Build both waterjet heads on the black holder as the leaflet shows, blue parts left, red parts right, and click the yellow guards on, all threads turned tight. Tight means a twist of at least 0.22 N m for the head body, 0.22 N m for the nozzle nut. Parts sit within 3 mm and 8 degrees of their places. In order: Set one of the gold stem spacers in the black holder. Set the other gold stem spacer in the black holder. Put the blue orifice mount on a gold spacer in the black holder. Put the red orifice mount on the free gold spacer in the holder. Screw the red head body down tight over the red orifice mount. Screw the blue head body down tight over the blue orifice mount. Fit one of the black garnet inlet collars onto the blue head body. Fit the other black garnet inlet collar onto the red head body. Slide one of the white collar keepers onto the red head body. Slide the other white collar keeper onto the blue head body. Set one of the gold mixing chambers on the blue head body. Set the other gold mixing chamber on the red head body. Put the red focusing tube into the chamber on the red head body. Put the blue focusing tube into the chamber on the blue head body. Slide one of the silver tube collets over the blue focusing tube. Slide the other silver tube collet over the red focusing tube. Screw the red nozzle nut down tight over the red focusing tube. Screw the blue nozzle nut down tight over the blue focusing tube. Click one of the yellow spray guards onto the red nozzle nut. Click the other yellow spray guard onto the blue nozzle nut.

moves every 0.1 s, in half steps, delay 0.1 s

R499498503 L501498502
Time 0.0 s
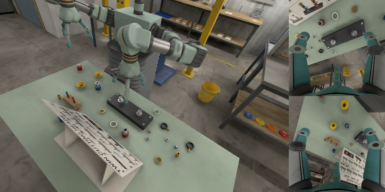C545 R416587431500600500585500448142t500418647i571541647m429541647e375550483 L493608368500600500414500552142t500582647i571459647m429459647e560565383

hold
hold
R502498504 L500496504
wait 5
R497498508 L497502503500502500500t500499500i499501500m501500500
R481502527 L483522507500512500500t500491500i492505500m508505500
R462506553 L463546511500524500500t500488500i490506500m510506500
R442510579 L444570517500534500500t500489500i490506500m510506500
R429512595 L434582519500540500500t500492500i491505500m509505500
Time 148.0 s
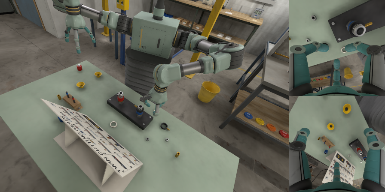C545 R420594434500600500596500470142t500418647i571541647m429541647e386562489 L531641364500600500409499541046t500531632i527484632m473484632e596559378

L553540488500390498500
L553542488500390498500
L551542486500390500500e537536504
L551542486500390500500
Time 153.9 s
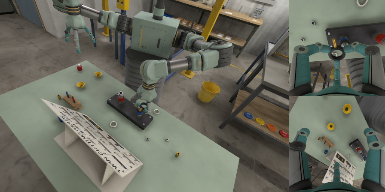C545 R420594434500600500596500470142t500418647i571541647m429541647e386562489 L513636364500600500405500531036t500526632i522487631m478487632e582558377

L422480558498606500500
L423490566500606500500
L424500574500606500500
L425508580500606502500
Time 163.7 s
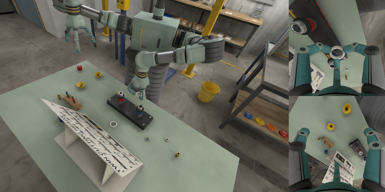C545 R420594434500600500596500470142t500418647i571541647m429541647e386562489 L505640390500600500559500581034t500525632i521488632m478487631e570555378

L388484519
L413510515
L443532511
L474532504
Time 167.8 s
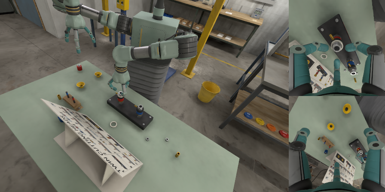C545 R420594434500600500596500470142t500418647i571541647m429541647e386562489 L482640393500600500559500581047t500532633i527485633m473485633e548557382

L500498484500442500500
L498498472500414500500i495502500m504502500
L499496468500400500500t500494500i495503500m504502500
L499496466500390500500t500494500i496503500m504502500
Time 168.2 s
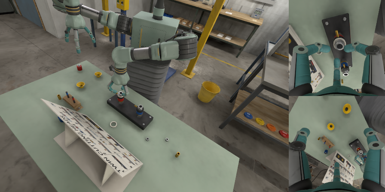C545 R420594434500600500596500470142t500418647i571541647m429541647e386562489 L481640390500600500525500597038t500528633i523487633m477487633e548558382

L499498466500388500500i496503500m504502500
L497498466500386500500t500497500i495503500m504503500
L497498464500388500500t500497500i495503500m504503500
L497496466500388500500t500497500i495503500m504503500
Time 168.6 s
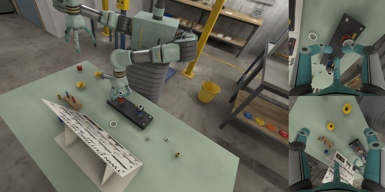C545 R420594434500600500596500470142t500418647i571541647m429541647e386562489 L480640383500600500457500590027t500522633i518490633m481489633e548560381

L499498466500388500500t500496500i495503500m504502500
L499502468500386500500t500496500i495503500m505502500
L501506469500386500500t500496500i495503500m505502500
L502512473500388500500t500496500i495503500m504502500
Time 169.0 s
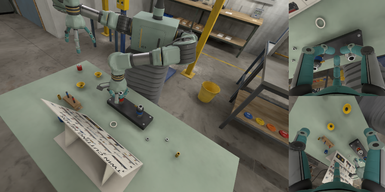C545 R420594434500600500596500470142t500418647i571541647m429541647e386562489 L479640377500600500412500548017t500518633i513493633m485492633e548562381

L505516477500388500500t500495500i495503500m504503500
L507522479500388500500t500495500i495503500m504503500
L509526480500386500500t500495500i495503500m504503500
L509528482500386500500t500495500m505503500
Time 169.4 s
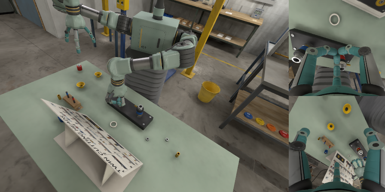C545 R420594434500600500596500470142t500418647i571541647m429541647e386562489 L480643372500600500402500480005t500512633i507496633m490495633e548566380

L507528483500386500500t500495499i498501499m505502499
L507528483500388500500t500494499m505502499
L509528482500388500500t500497498i495502497m504502497
L509528482500386500500t500497498i495503496m504502497
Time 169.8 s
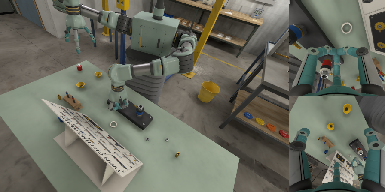C545 R420594434500600500596500470142t500418647i571541647m429541647e386562489 L481650368500600500446500416000t500508634i506496634m493496634e549571379

L507530481500386500500t500497497m504503496
L497540470500390500500i495503496
L488550459500398500500
L476554451500426500500t500497498
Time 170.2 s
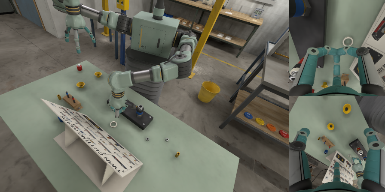C545 R420594434500600500596500470142t500418647i571541647m429541647e386562489 L481656364500600500514500401000t500508633i505497634m493496633e549577378

L472550452500458500500
L481532467500484500500
Lt500498498
Li496503496
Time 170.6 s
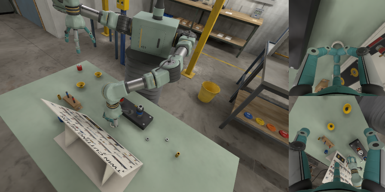C545 R420595433500600500596500470142t500418647i571541647m429541647e386562489 L477665356500600501539501408000t500508633i505497634m493496633e540587381

Lm503502497
Li496503497
L502498502
L500510502
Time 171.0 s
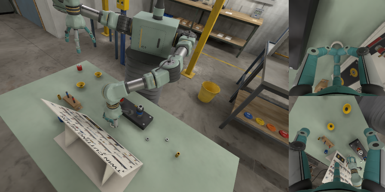C545 R420594434500600500596500470142t500418647i571541647m429541647e386561489 L477665356500600500539500408000t500508633i505497633m493497633e540587381

L500522502i496502497
L503528504
L503524504
L503514504
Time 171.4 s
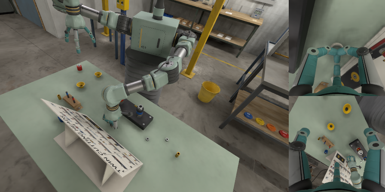C545 R420594434500600500596500470142t500418647i571541647m429541647e386562489 L476669356500600500539500408000t500508633i505497633m493496633e539589382

Li497502497
hold
Lt500498498m503502498
hold
hold
L504498501t500498499
L504500501
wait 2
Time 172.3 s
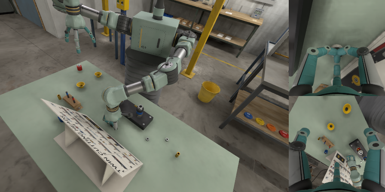C545 R420594434500600500596500470142t500418647i571541647m429541647e386562489 L476671356500600500539500408000t500509632i506497633m493497633e539591382

L496500503t500488491i484509485m515509486
L490502503t500479481i474515468m526515470
L483500505t500474474i470517456m530517458
L479500505t500476476i470517459m530516461
L475500508t500476476
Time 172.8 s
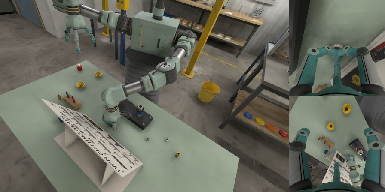C545 R420594434500600500596500470142t500418647i571541647m429541647e386562489 L475671356500600500539500408000t500507631i505498631m494498631e537591383

L475498508
L481492507t500475476i469517459m530516461
L488486504
L496484503
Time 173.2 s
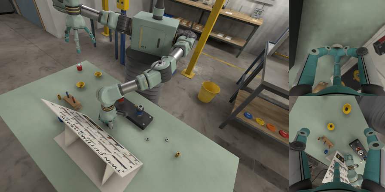C545 R420594434500600500596500470142t500418647i571541647m429541647e386562489 L470671357500600500539500408000t500506631i505498632m494498632e531592387

Lt500479479i472516464m528515466
Lt500483483i475514471m525513472
Lt500486486i479511477m521511478
Lt500490490i483509483m517508484
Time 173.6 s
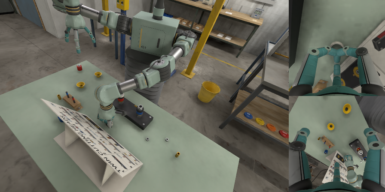C545 R420594434500600500596500470142t500418647i571541647m429541647e386561488 L469669357500600500539500408000t500506632i505497632m494497632e530592387

Lt500493492i486506486m514506487
Lt500501495i494501492m505501492
Lt500516500i512490499m489492499
Lt500527503i524483502m477485502
L505496503500498500500t500525505i524484504m477485504
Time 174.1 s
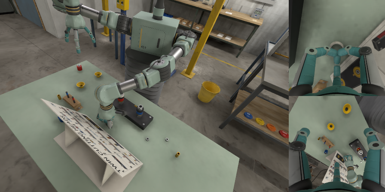C545 R420594434500600500596500470142t500418647i571541647m429541647e386561489 L469669356500600500539500408009t500515630i509494629m490494629e530592387

L510486502m484490503
L514476502t500504500i507497500m494496500
L514478502t500500499i502500500m498500500
Lt500498499m500501500
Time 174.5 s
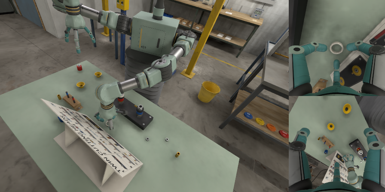C545 R420594434500600500596500470142t500418647i571541647m429541647e386561489 L470667356500600500540500408053t500535633i529481633m471482632e532590386

Li499501500
Li499501500
Lt500499500i499501500m501500500
L504498501
L504512501i500501500
L502526502t500499500i499501500m501501500
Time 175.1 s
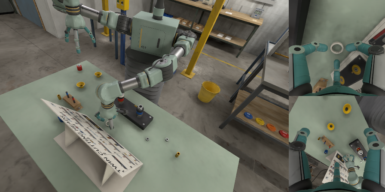C545 R420594434500600500596500470142t500418647i571541647m429541647e386562489 L470666356500600500540500408050t500533633i528483633m471483633e533589385

L503532504i499501500
L503526504
L502514502
hold
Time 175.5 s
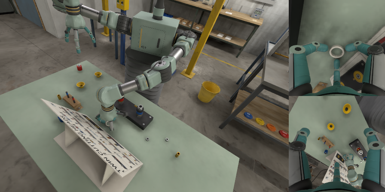C545 R420594434500600500596500470142t500418647i571541647m429541647e386562489 L470671356500600500540500408048t500532633i527484633m472484632e532593386

hold
L505500503
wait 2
L505500503500498500500t500497500i497502500m504502500
Lt500496500i496503500
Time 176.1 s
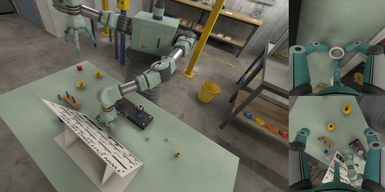C545 R420594434500600500596500470142t500418647i571541647m429541647e386561488 L470672356500600500540500408048t500532632i527484632m472484632e531593387

Lm504502500
Lt500498500i496502500m504502500
Lt500494500i496502500m504502500
Lt500495500i496502500m504502500
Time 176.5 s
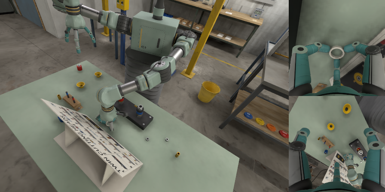C545 R420594434500600500596500470142t500418647i571541647m429541647e386561488 L470672356500600500541500409039t500528632i523487632m477486632e531593387

Lt500501500i500500501m501500500
Lt500500499i496502498m504502498
Lt500496498i493504496m507504496
L504496501t500493497i491505495m509505495
L504478501t500494497
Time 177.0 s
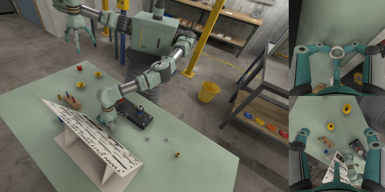C545 R420594434500600500596500470142t500418647i571541647m429541647e386561488 L470672356500600500541500409035t500526632i521487632m478487632e531593387

L505460503
L503444504
L503444504m508505496
L505460503
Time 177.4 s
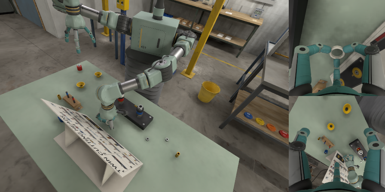C545 R420594434500600500596500470142t500418647i571541647m429541647e386561489 L470667356500600500540500409034t500526632i521488632m479487632e533590385

L504480501
hold
hold
hold
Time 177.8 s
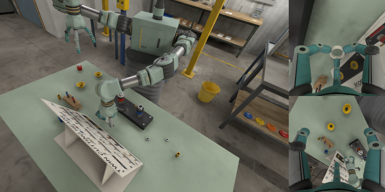C545 R420594434500600500596500470142t500418647i571541647m429541647e386561489 L470662356500600500541500409034t500526632i521488632m479488632e533586385

L524484511
L547468519
L573450525
L586444531
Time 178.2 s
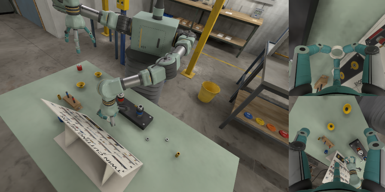C545 R420595434500600500596500470142t500418647i571541647m429541647e386562489 L473660358500600500541500409034t500526632i521488632m479488632e538584382

L592440533
L592438535
L592438535
L592438535
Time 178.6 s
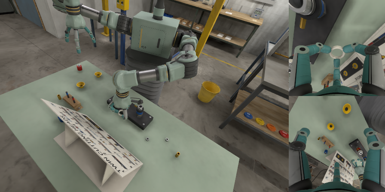C545 R420594434500600500596500471142t500418647i571541647m429541647e386562489 L489650363500600500541500409034t500526632i521488632m479488632e557574376

L594440532
L590446531
L573478525
L549508519
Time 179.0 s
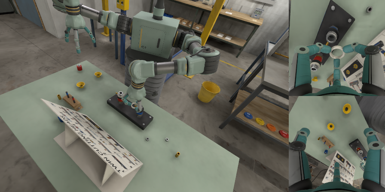C545 R420594434500600500596500470142t500418647i571541647m429541647e386562489 L503641368500600500541500409034t500526632i521488632m479488632e574565375

L526522510
L511512504
hold
hold
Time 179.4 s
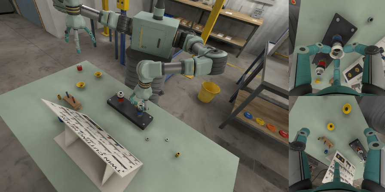C545 R420594434500600500596500470142t500418647i571541647m429541647e386562489 L511642371500600500541500409034t500526632i521488632m479488632e580566375

hold
L504512501
L504528501
L502532502
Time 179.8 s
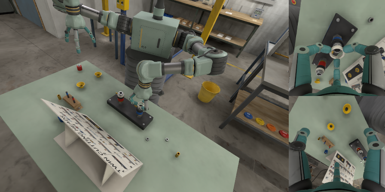C545 R420594434500600500596500470142t500418647i571541647m429541647e386562489 L512642371500600500541500409034t500526632i521488632m479488632e580566375

L502522502
L502516502
L502514502
L502510502
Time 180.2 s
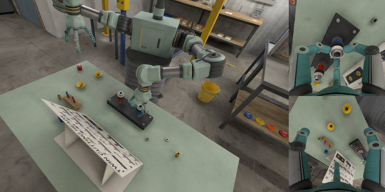C545 R420594433500600500596500470142t500418647i571541647m429541647e386562489 L512647371500600500541500409034t500526632i521488632m479488632e580570374

hold
hold
hold
Lt500496498i494504497m507505496
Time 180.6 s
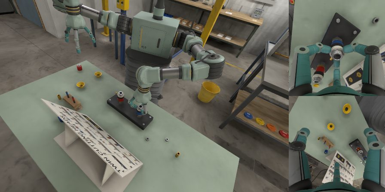C545 R420594434500600500596500470142t500418647i571541647m429541647e386562489 L512649371500600500541500409034t500526632i521488632m479488632e580571374

Lt500498499i497502499m503502499
Lt500501500i501500500m500499500
L502494502t500502500i501499500m499499500
L502474502t500503500i502498500m497498500
L506450499t500504500i503498500m496498500
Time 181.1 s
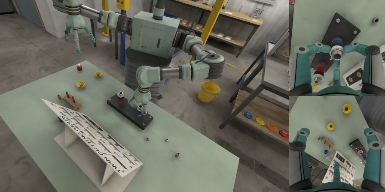C545 R420594434500600500596500470142t500418647i571541647m429541647e386562489 L512649371500600500541500409037t500527632i522487632m478487632e580571374

L518430485t500504500i504497500m496498500
L534430469i504498500
L556460445
L574496426
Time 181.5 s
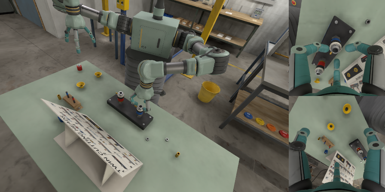C545 R420594434500600500596500470142t500418647i571541647m429541647e386562489 L514639368500600500541500409046t500532632i526485632m474485632e583564375

L586522414
L587528410t500500501
L587528410
L586526412
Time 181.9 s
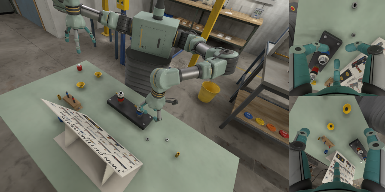C545 R420594433500600500596500470142t500418647i571541647m429541647e386562489 L528640353500600501541501409047t500532632i527484632m473484632e593566376

L586526412
L586526412498500500500
L588528412
L586528412
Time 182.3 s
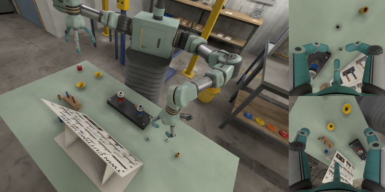C545 R420594434500600500596500470142t500418647i571541647m429541647e386562489 L543645337500600501541501409047t500532633i527484632m473484632e599570377

L584532414
L579538419
L560550440
L537556464
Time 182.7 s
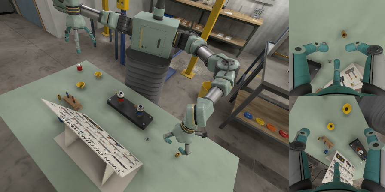C545 R420594434500600500596500470142t500418647i571541647m429541647e386562489 L556651323500600501541501409047t500532633i527484632m473484632e599576376

L516542485
hold
L502502502
hold
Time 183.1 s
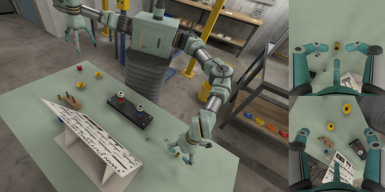C545 R420594433500600500596500470142t500418647i571541647m429541647e386562489 L563660316500600501540501409047t500532633i527484632m473484632e597582375

hold
hold
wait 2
L499496504
hold
